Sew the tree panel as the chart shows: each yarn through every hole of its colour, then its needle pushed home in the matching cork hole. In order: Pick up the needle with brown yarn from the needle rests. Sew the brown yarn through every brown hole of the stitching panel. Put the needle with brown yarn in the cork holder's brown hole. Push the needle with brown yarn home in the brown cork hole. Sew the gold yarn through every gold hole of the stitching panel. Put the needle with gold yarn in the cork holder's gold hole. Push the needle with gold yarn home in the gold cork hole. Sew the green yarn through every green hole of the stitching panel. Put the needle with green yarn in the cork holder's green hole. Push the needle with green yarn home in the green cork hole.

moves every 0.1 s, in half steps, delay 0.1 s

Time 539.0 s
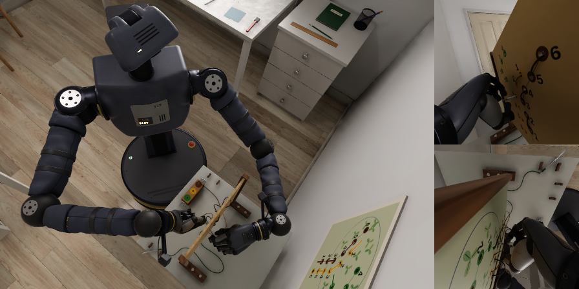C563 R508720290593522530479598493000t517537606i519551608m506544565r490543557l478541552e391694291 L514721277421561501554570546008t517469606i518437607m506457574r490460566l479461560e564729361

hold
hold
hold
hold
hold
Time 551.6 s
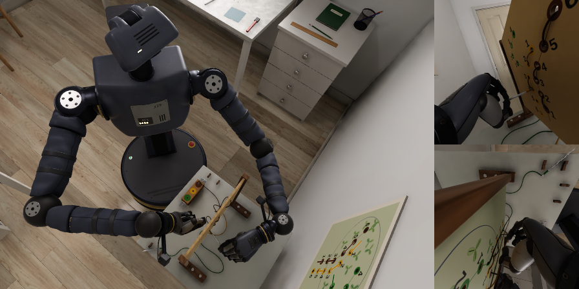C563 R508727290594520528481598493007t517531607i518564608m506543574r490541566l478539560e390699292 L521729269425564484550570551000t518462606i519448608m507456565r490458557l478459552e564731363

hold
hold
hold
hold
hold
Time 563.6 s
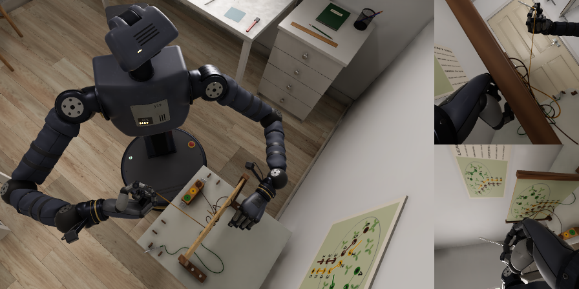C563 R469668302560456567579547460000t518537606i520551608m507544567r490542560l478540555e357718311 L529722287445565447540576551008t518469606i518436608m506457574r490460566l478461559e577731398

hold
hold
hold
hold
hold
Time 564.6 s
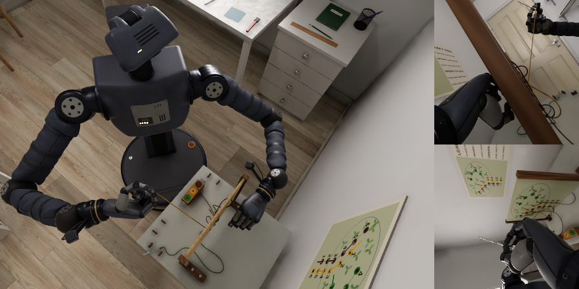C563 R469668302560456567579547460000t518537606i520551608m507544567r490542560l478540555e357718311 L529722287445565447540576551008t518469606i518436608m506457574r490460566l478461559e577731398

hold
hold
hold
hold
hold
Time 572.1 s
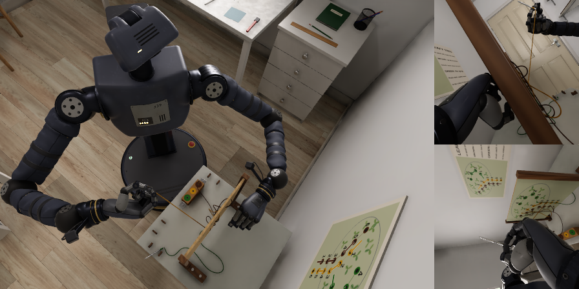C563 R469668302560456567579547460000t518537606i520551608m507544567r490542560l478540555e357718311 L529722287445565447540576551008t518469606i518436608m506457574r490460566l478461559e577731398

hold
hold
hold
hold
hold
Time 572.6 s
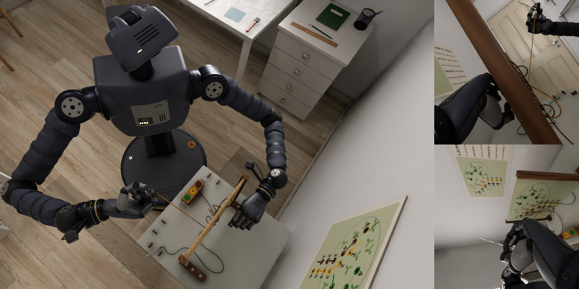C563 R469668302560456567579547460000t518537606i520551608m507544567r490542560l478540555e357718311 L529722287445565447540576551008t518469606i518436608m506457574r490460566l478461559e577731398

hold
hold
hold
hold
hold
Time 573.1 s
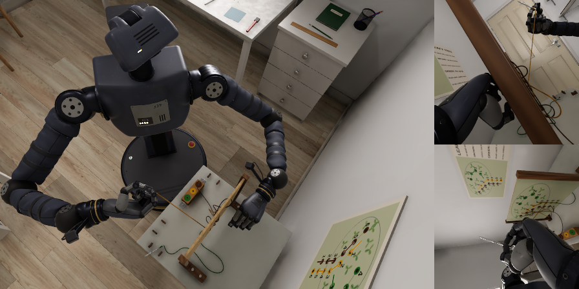C563 R469668302560456567579547460000t518537606i520551608m507544567r490542560l478540555e357718311 L529722287445565447540576551008t518469606i518436608m506457574r490460566l478461559e577731398

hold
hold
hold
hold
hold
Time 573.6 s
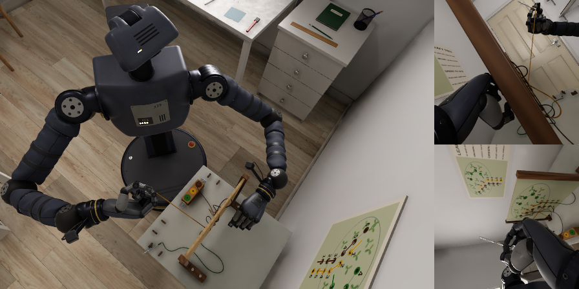C563 R469668302560456567579547460000t518537606i520551608m507544567r490542560l478540555e357718311 L529722287445565447540576551008t518469606i518436608m506457574r490460566l478461559e577731398

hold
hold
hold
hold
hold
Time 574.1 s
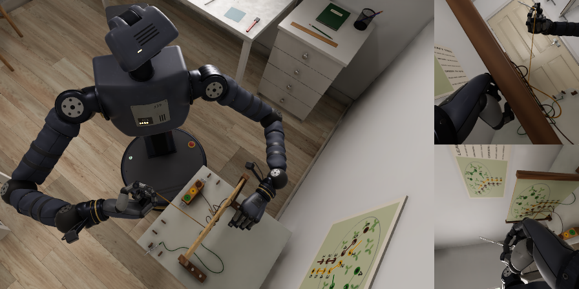C563 R469668302560456567579547460000t518537606i520551608m507544567r490542560l478540555e357718311 L529722287445565447540576551008t518469606i518436608m506457574r490460566l478461559e577731398

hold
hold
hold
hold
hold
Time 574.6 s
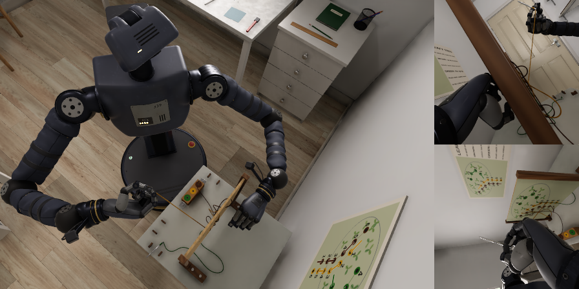C563 R469668302560456567579547460000t518537606i520551608m507544567r490542560l478540555e357718311 L529722287445565447540576551008t518469606i518436608m506457574r490460566l478461559e577731398

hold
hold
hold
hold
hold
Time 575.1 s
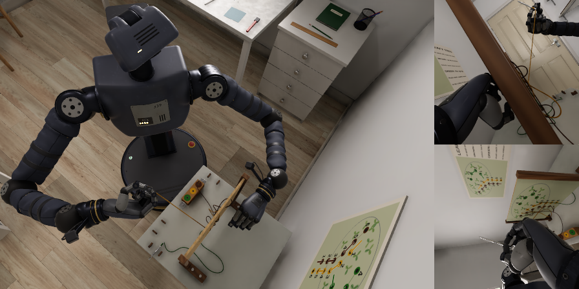C563 R469668302560456567579547460000t518537606i520551608m507544567r490542560l478540555e357718311 L529722287445565447540576551008t518469606i518436608m506457574r490460566l478461559e577731398

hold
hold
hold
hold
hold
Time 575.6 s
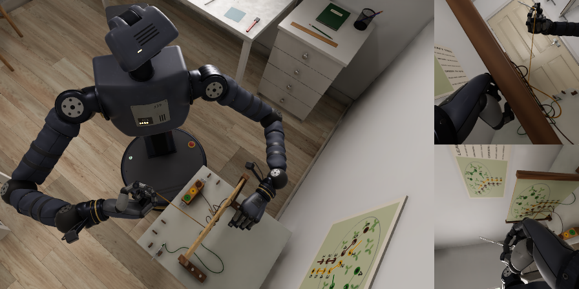C563 R469668302560456567579547460000t518537606i520551608m507544567r490542560l478540555e357718311 L529722287445565447540576551008t518469606i518436608m506457574r490460566l478461559e577731398

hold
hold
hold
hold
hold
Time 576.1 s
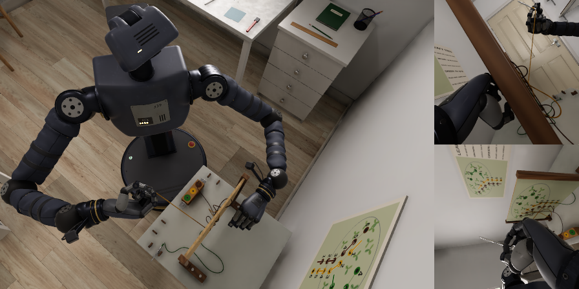C563 R469668302560456567579547460000t518537606i520551608m507544567r490542560l478540555e357718311 L529722287445565447540576551008t518469606i518436608m506457574r490460566l478461559e577731398

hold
R476470509
R455442518e462462508
R443428525
R443428525
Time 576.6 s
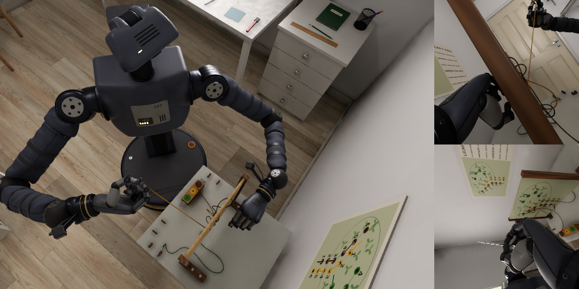C563 R463660305560456567579547460000t518537606i519551609m507544567r490542560l478540555e354714311 L529722287445565447540576551008t518469606i518436608m506457574r490460566l478461559e577731398

R445430525
R449434523t500502499
R457444518t500503499i500498498
R465454514r500500499l501501499
R469458512t500503499i500497498m500500499r500500498
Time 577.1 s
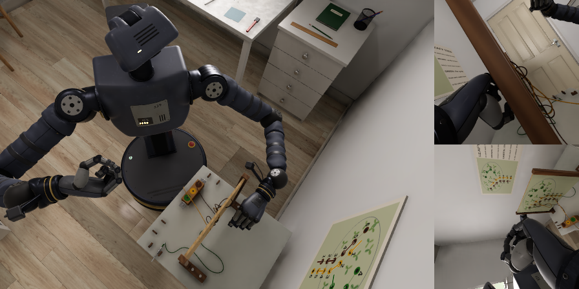C563 R450643310560456567578547460000t518538605i519550608m507544567r490542560l478540555e345705315 L529722287445565447540576551008t518469606i518436608m506457574r490460566l478461559e577731398

R469458514m500500498r500501498l500501498
R469460514
R471462514r499501499
R474466509t500501500i500499499
R478472509m500500501r500499501l501499501
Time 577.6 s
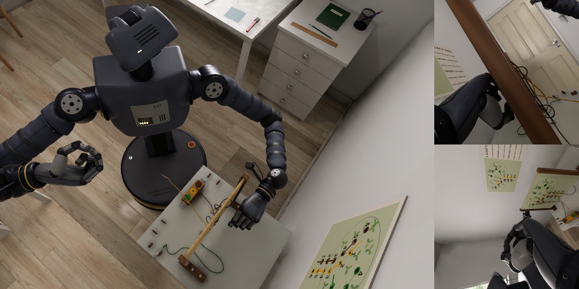C563 R442632314560456567579547460000t517539605i519550608m507544565r490543558l478541553e341699317 L529722287445565447540576551008t518469606i518436608m506457574r490460566l478461559e577731398

R480476509m500500502r500499502
R482476509l501499502e492482506
R482476507
R480476507m500500501
R480476509
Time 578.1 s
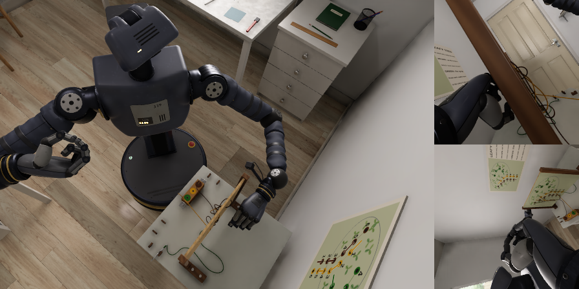C563 R436626316560456567579547460000t517539606i519551608m507544567r490542560l479540555e339695318 L529722287445565447540576551008t518469606i518436608m506457574r490460566l478461559e577731398

R482476509
R482474507
R482476507
R488486505
hold
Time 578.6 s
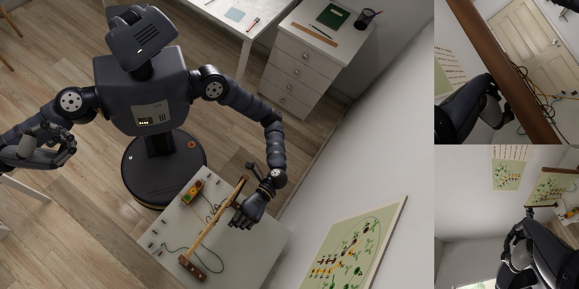C563 R432620318560456567579547460000t517539606i519551608m507544568r490542560l479540555e338693319 L529722287445565447540576551008t518469606i518436608m506457574r490460566l478461559e577731398

hold
hold
hold
hold
hold
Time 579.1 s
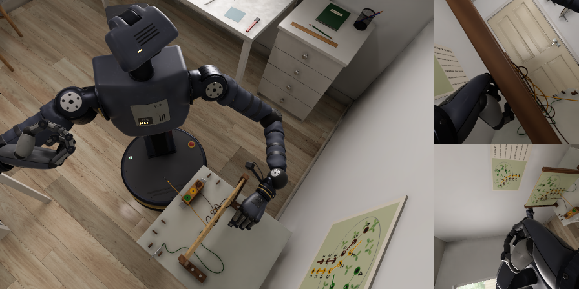C563 R431619318560456567579547460000t517539606i519551608m507544568r490542560l479540555e338692319 L529722287445565447540576551008t518469606i518436608m506457574r490460566l478461559e577731398

hold
hold
hold
hold
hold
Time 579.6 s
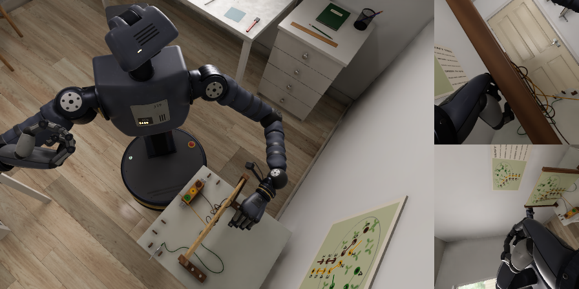C563 R431619318560456567579547460000t517539606i519551608m507544568r490542560l479540555e338692319 L529722287445565447540576551008t518469606i518436608m506457574r490460566l478461559e577731398

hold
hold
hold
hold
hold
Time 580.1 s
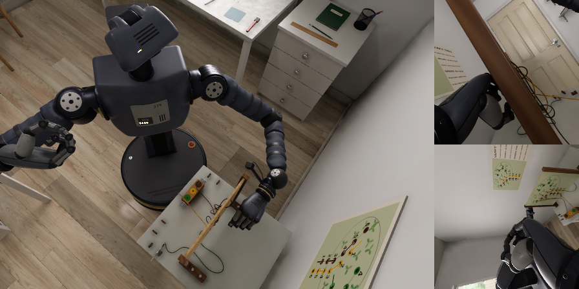C563 R431619318560456567579547460000t517539606i519551608m507544568r490542560l479540555e338692319 L529722287445565447540576551008t518469606i518436608m506457574r490460566l478461559e577731398

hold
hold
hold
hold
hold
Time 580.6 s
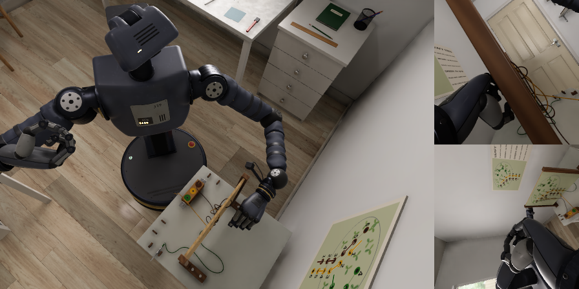C563 R431619318560456567579547460000t517539606i519551608m507544568r490542560l479540555e338692319 L529722287445565447540576551008t518469606i518436608m506457574r490460566l478461559e577731398

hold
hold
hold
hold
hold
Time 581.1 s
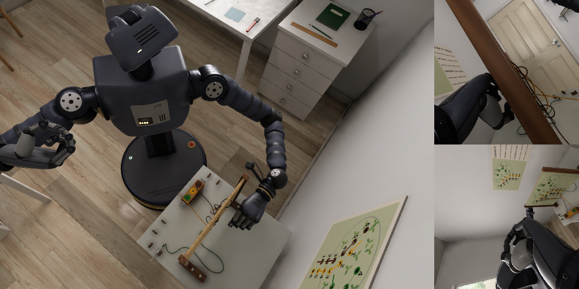C563 R431619318560456567579547460000t517539606i519551608m507544568r490542560l479540555e338692319 L529722287445565447540576551008t518469606i518436608m506457574r490460566l478461559e577731398

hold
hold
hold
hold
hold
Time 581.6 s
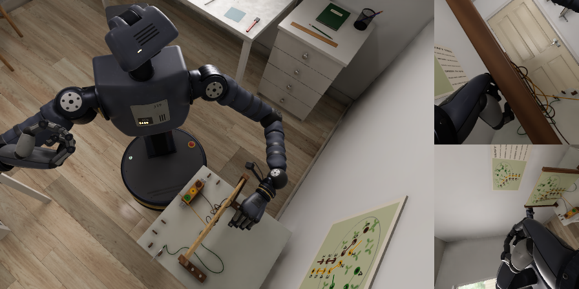C563 R431619318560456567579547460000t517539606i519551608m507544568r490542560l479540555e338692319 L529722287445565447540576551008t518469606i518436608m506457574r490460566l478461559e577731398

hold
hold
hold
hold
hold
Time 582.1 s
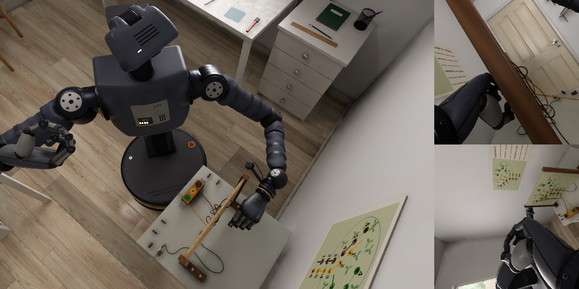C563 R431619318560456567579547460000t517539606i519551608m507544568r490542560l479540555e338692319 L529722287445565447540576551008t518469606i518436608m506457574r490460566l478461559e577731398

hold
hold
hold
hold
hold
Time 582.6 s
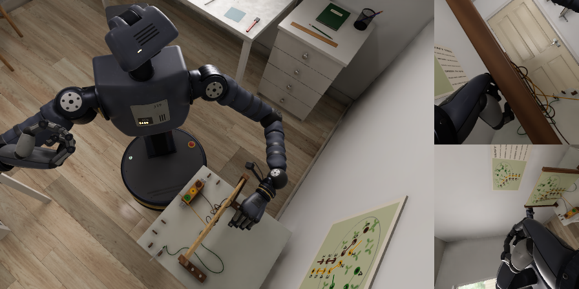C563 R431619318560456567579547460000t517539606i519551608m507544568r490542560l479540555e338692319 L529722287445565447540576551008t518469606i518436608m506457574r490460566l478461559e577731398

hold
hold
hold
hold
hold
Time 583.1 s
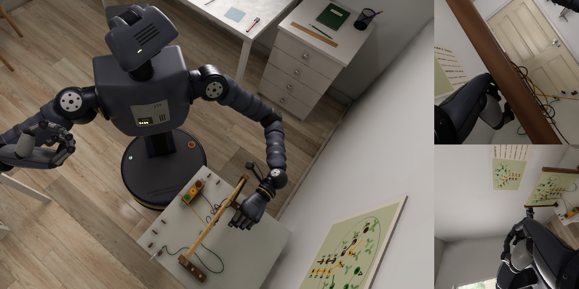C563 R431619318560456567579547460000t517539606i519551608m507544568r490542560l479540555e338692319 L529722287445565447540576551008t518469606i518436608m506457574r490460566l478461559e577731398

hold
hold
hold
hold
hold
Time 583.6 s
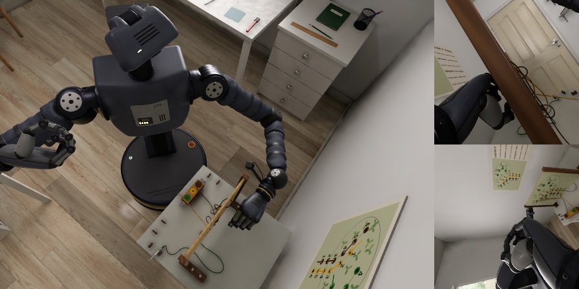C563 R431619318560456567579547460000t517539606i519551608m507544568r490542560l479540555e338692319 L529722287445565447540576551008t518469606i518436608m506457574r490460566l478461559e577731398

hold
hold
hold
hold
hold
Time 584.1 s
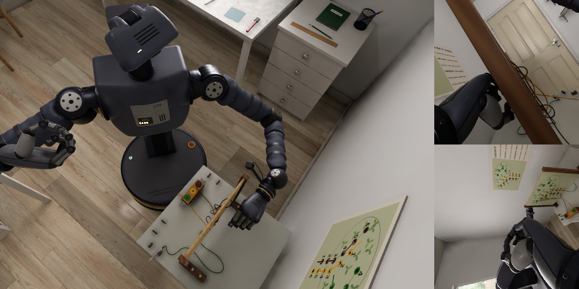C563 R431619318560456567579547460000t517539606i519551608m507544568r490542560l479540555e338692319 L529722287445565447540576551008t518469606i518436608m506457574r490460566l478461559e577731398

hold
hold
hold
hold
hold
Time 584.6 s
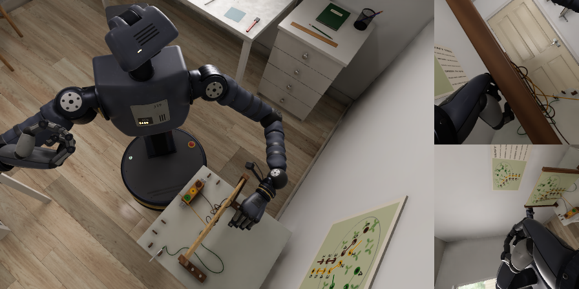C563 R431619318560456567579547460000t517539606i519551608m507544568r490542560l479540555e338692319 L529722287445565447540576551008t518469606i518436608m506457574r490460566l478461559e577731398

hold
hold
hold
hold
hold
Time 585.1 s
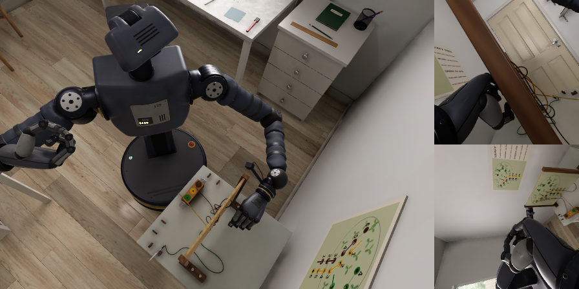C563 R431619318560456567579547460000t517539606i519551608m507544568r490542560l479540555e338692319 L529722287445565447540576551008t518469606i518436608m506457574r490460566l478461559e577731398

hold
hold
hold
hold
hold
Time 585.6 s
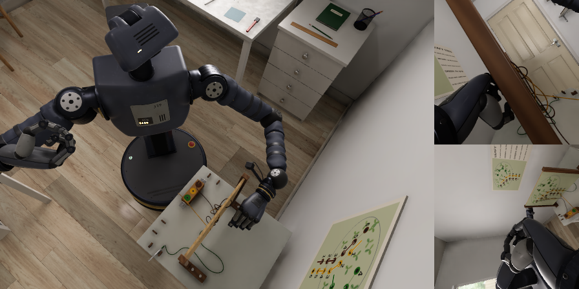C563 R431619318560456567579547460000t517539606i519551608m507544568r490542560l479540555e338692319 L529722287445565447540576551008t518469606i518436608m506457574r490460566l478461559e577731398

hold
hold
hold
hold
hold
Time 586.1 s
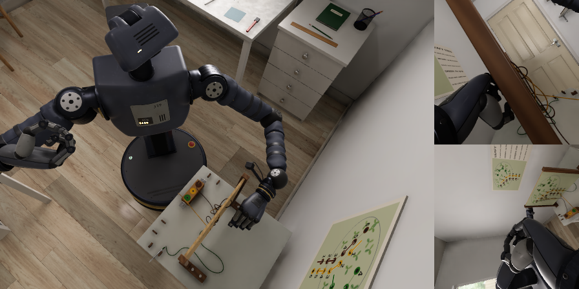C563 R431619318560456567579547460000t517539606i519551608m507544568r490542560l479540555e338692319 L529722287445565447540576551008t518469606i518436608m506457574r490460566l478461559e577731398

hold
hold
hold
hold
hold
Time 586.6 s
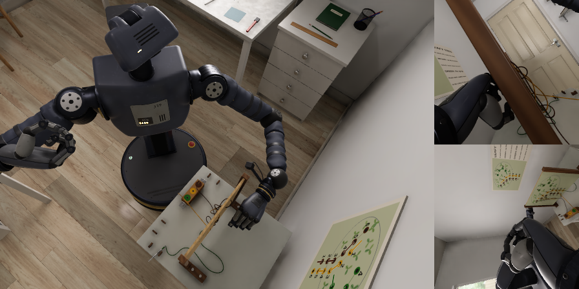C563 R431619318560456567579547460000t517539606i519551608m507544568r490542560l479540555e338692319 L529722287445565447540576551008t518469606i518436608m506457574r490460566l478461559e577731398

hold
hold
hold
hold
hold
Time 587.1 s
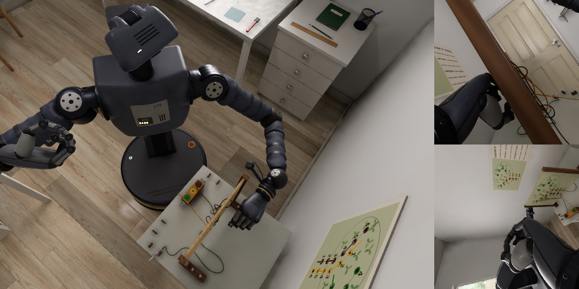C563 R431619318560456567579547460000t517539606i519551608m507544568r490542560l479540555e338692319 L529722287445565447540576551008t518469606i518436608m506457574r490460566l478461559e577731398

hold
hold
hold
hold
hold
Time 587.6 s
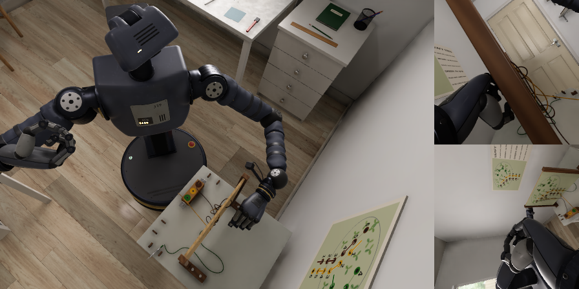C563 R431619318560456567579547460000t517539606i519551608m507544568r490542560l479540555e338692319 L529722287445565447540576551008t518469606i518436608m506457574r490460566l478461559e577731398

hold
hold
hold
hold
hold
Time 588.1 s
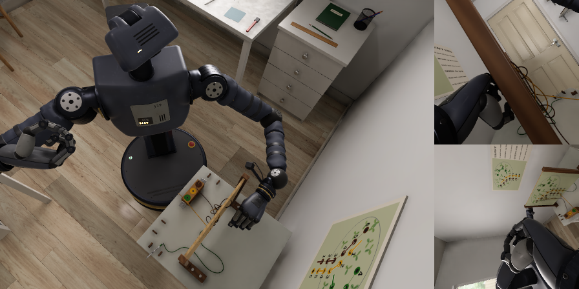C563 R431619318560456567579547460000t517539606i519551608m507544568r490542560l479540555e338692319 L529722287445565447540576551008t518469606i518436608m506457574r490460566l478461559e577731398

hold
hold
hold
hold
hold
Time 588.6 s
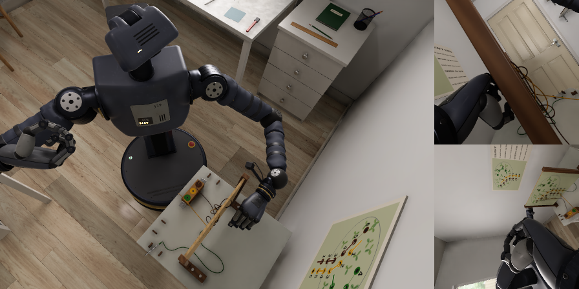C563 R431619318560456567579547460000t517539606i519551608m507544568r490542560l479540555e338692319 L529722287445565447540576551008t518469606i518436608m506457574r490460566l478461559e577731398

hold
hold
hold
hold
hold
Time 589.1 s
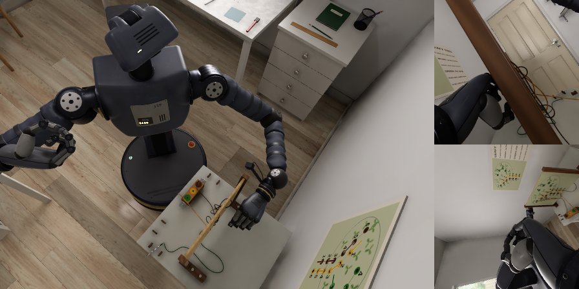C563 R431619318560456567579547460000t517539606i519551608m507544568r490542560l479540555e338692319 L529722287445565447540576551008t518469606i518436608m506457574r490460566l478461559e577731398

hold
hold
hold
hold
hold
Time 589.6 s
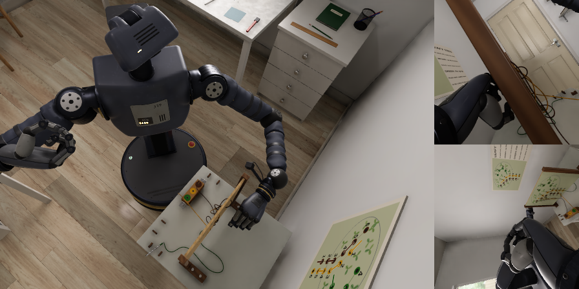C563 R431619318560456567579547460000t517539606i519551608m507544568r490542560l479540555e338692319 L529722287445565447540576551008t518469606i518436608m506457574r490460566l478461559e577731398

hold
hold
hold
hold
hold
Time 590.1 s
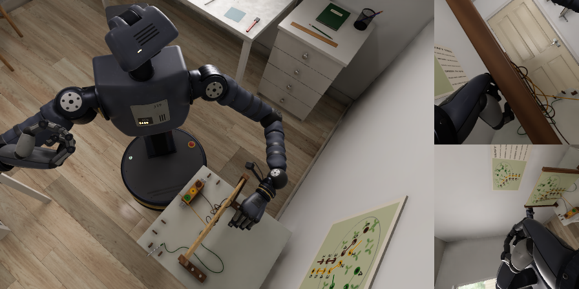C563 R431619318560456567579547460000t517539606i519551608m507544568r490542560l479540555e338692319 L529722287445565447540576551008t518469606i518436608m506457574r490460566l478461559e577731398

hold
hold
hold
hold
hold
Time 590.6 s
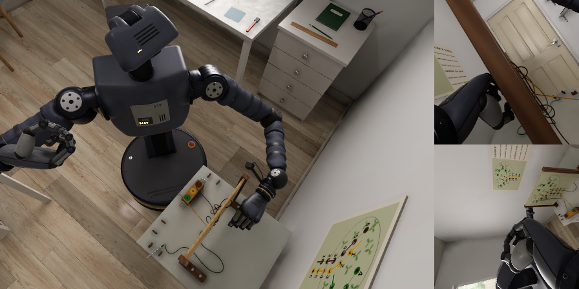C563 R431619318560456567579547460000t517539606i519551608m507544568r490542560l479540555e338692319 L529722287445565447540576551008t518469606i518436608m506457574r490460566l478461559e577731398

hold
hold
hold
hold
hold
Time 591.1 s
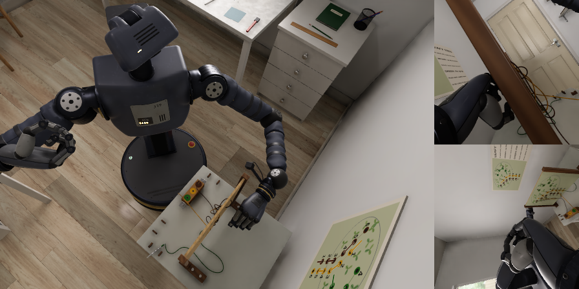C563 R431619318560456567579547460000t517539606i519551608m507544568r490542560l479540555e338692319 L529722287445565447540576551008t518469606i518436608m506457574r490460566l478461559e577731398

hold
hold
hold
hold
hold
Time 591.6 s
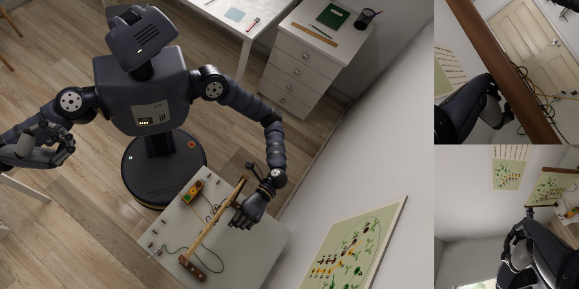C563 R431619318560456567579547460000t517539606i519551608m507544568r490542560l479540555e338692319 L529722287445565447540576551008t518469606i518436608m506457574r490460566l478461559e577731398

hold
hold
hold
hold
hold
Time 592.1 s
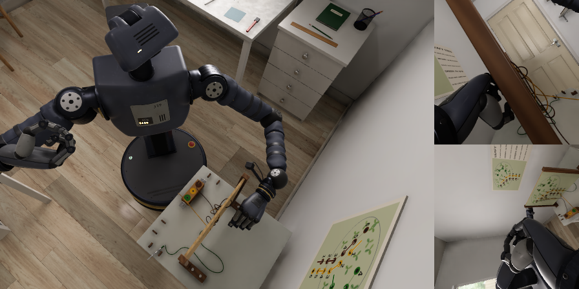C563 R431619318560456567579547460000t517539606i519551608m507544568r490542560l479540555e338692319 L529722287445565447540576551008t518469606i518436608m506457574r490460566l478461559e577731398

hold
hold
R505536480512496503500
R510574459524494507500t501500500i500500499m499500501r500500501l500500501
R512594453530494508500t500496501i499507500m499499503r500500502l500500502
